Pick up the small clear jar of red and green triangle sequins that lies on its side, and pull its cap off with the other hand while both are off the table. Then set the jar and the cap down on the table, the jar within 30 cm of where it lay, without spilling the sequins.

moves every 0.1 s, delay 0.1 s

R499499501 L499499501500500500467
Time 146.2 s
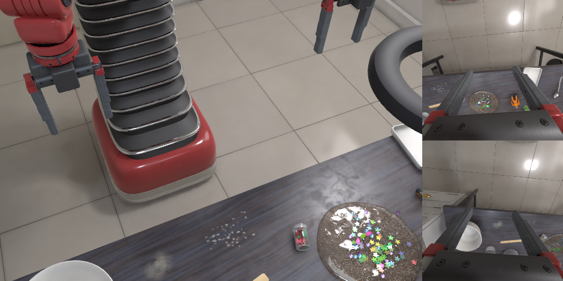C550 R443630368500600500593500538080e445568417 L563631420500600500593500538080e526569451

L500502498498501499500
L501507494497502499500
Re500499498 L500517483493504497500e497520499
Re499499498 L498526470488507496500e494530499
Re499499497 L495531456483509494500e489535499
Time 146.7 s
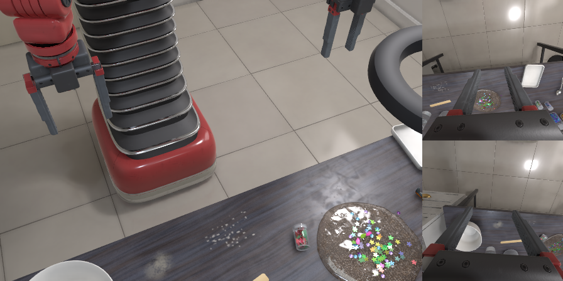C550 R443630368500600500593500538080e445568417 L564634416501600496594500535047e526571451

R500499501 L492530444480510494500e488537498
Re499499497 L487522435478510493500e489537497
Re499499497 L484515431477510494500e489535495
L479507427476510494500
L475502426476510495500
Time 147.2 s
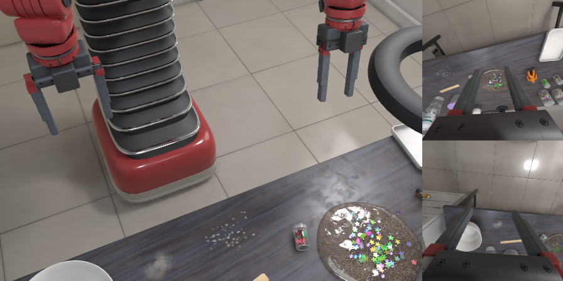C550 R443630368500600500593500538080e445568417 L560645393506595469598501522047e522585450

L473495426475510495500
Re499499497 L472491427475509495500e488518489
Re499499497 L472488430474508496500e489521490
L472488434474508496500
L475489442475507498500
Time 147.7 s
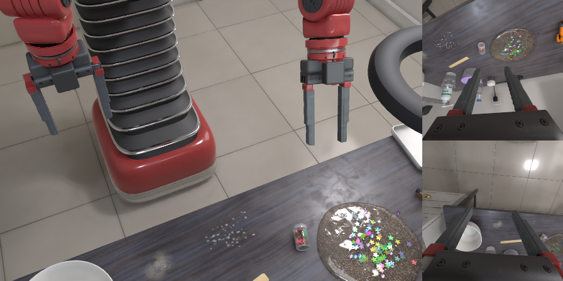C550 R443630368500600500593500538080e445568417 L549643363505579439600500509047e517591446

L478492453478506498500
L485495467482504499500
L491497479486503499500
L495497488
hold
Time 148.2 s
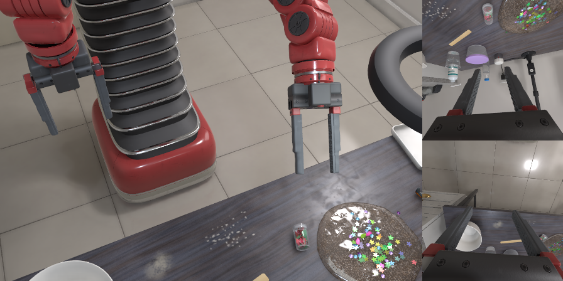C550 R443630368500600500593500538080e445568417 L541641347501561421600500501047e514598444

hold
hold
L500499501499500500500
hold
hold
hold
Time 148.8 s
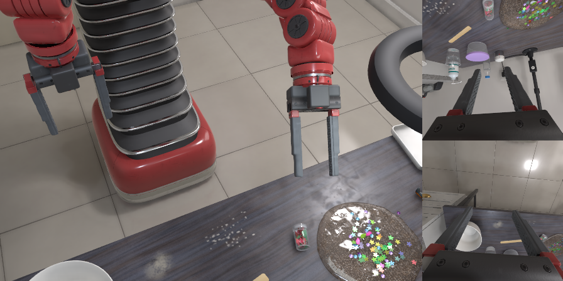C550 R443630368500600500593500538080e445568417 L541641346501559419600500501047e514600445

hold
hold
L499498502
hold
L498497502
L499498502
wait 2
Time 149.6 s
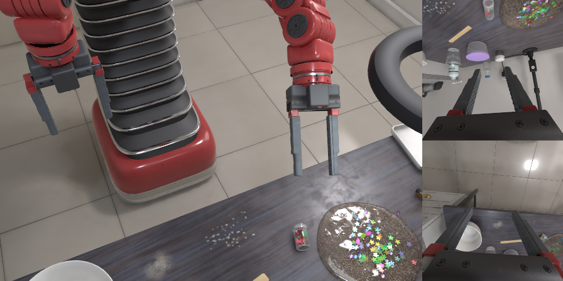C550 R443630368500600500593500538080e445568417 L541641346501559419600500501047e514601445

hold
R500501502 L500500501
R500505502e500504499 L499505501e501506498
R500513502e500511499 L499513501e501513498
R500521501e500519499 L500521502e501521499
R500527501e499525498 L500527501e501526498
R500530501e499529498 L500530501e501530499
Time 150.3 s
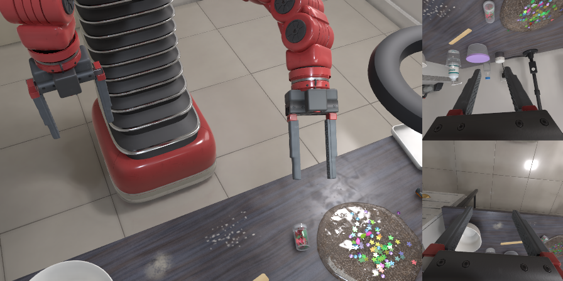C550 R443634368500600500593500538080e445571417 L540644346501559419600500501047e514604445

R500530501e499530498 L500530501e501531498
R500528501e499530498 L500528502e501530499
R500528501e499530498 L500528502e501530498
R500529502e500530499 L499529501e501531498
R499529502e499530499 L499529501e501530498
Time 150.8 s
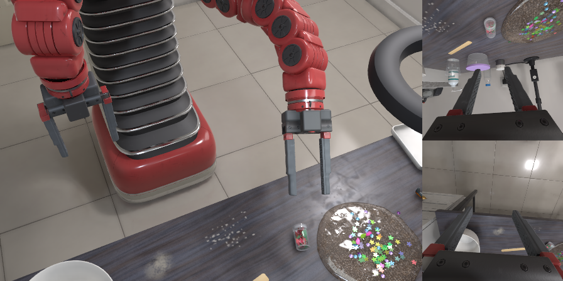C550 R443646368500600500593500538080e445583417 L541657346501559419600500501047e514616445

R500529501e499529499 L500529501e501530498
R500529501e499530498 L500529501e501530498
R500529501e499530498 L500529501e501531498
R499530501e499530498 L500530501e501531498
R499527501e499528498 L500527501e501529499
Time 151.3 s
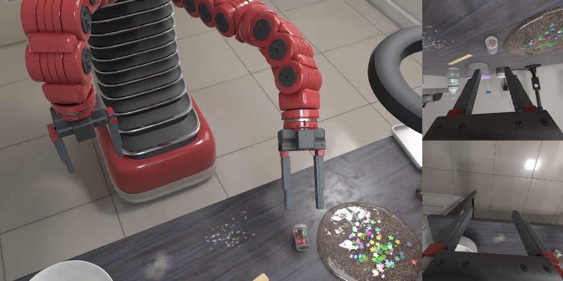C550 R443658368500600500593500538080e445596417 L541669346501559419600500501047e514629445

R500522501e499525498 L500522501e501525498
R500514501 L499514501
L499506501
hold
hold
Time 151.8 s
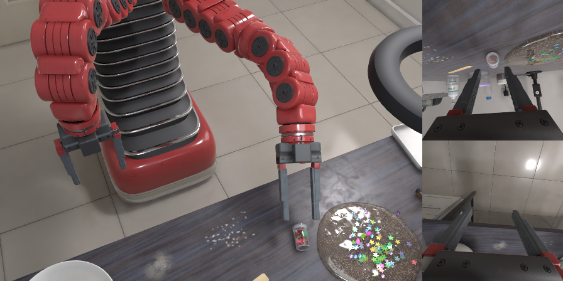C550 R443667368500600500593500538080e445605417 L541678346501559419600500501047e514638445

hold
L501504496
L502509491
L502514485
L501516482
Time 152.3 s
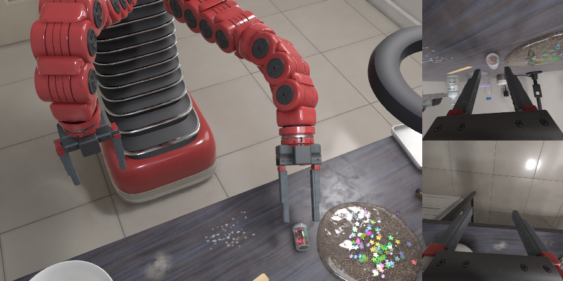C550 R443667368500600500593500538080e445605417 L541679345501559419600500501047e515638444

L500515482
L501510484
L500508490
L500505494
hold
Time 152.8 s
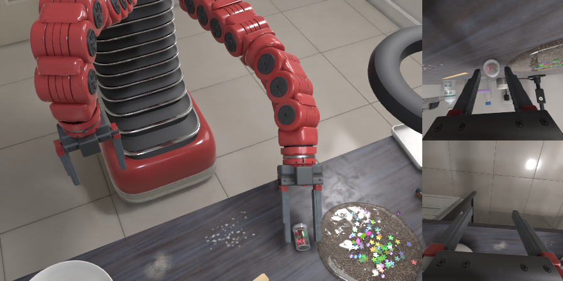C550 R443667368500600500593500538080e445605417 L541685338501559419600500501047e520637438

hold
hold
L500500502500500500460
L500500502500500500460
L500499502500500500460
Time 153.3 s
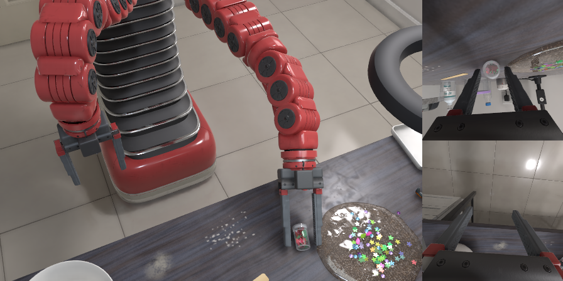C550 R443667368500600500593500538080e445605417 L541686337501559419600500501047e521636438

L499499502500500500462
hold
hold
hold
hold
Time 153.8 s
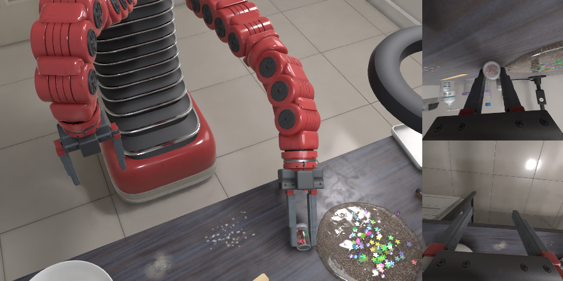C550 R443667368500600500593500538080e445605417 L542686337501559419600500501026e521636438

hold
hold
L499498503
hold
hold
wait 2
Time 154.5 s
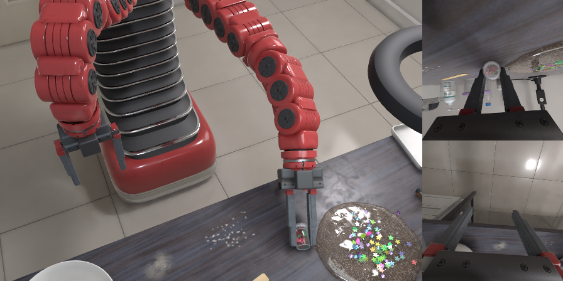C550 R443667368500600500593500538080e445605417 L541686337501559419600500501026e521636438

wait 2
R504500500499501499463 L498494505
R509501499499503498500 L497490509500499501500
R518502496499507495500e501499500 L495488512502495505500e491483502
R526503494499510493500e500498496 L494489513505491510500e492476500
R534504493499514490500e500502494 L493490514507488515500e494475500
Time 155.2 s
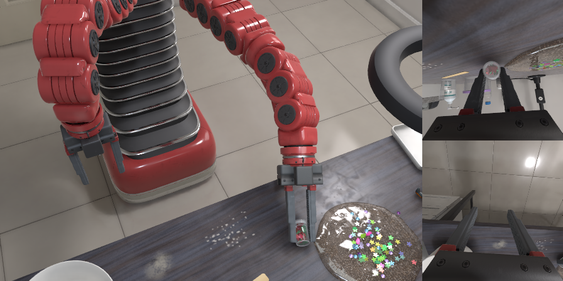C550 R446668367502600499594499535053e446605417 L541684339501559419600501502026e519635439

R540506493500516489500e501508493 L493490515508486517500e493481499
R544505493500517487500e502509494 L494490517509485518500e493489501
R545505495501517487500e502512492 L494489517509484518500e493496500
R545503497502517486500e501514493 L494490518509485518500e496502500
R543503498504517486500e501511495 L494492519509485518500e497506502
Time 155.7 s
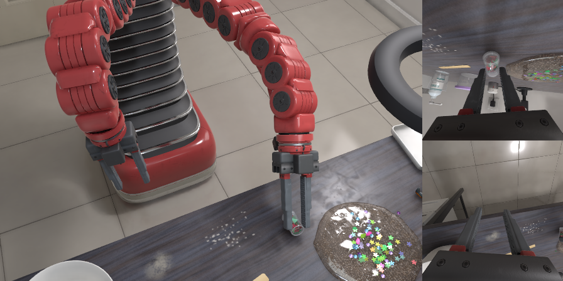C550 R461670364516599497598485515043e446607415 L538681344501568427595522522027e515627439

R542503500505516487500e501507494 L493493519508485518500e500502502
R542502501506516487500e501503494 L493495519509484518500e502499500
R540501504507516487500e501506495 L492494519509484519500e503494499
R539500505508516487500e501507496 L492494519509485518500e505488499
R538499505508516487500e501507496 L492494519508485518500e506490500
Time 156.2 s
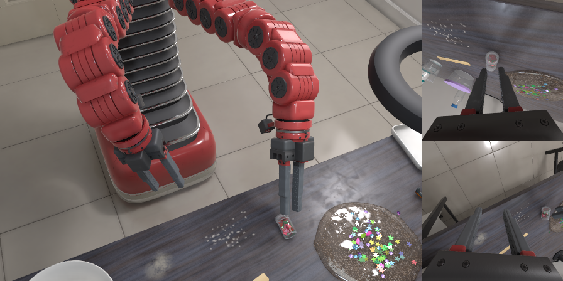C550 R479671363533595498594467491043e447610413 L536678351498576436579540546015e514628440

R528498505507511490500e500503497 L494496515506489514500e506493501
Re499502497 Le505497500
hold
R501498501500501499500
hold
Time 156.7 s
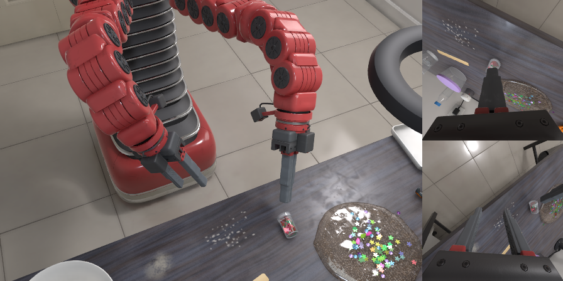C550 R489672364544590500587458475043e448612412 L534677356494581441564548559000e515626441

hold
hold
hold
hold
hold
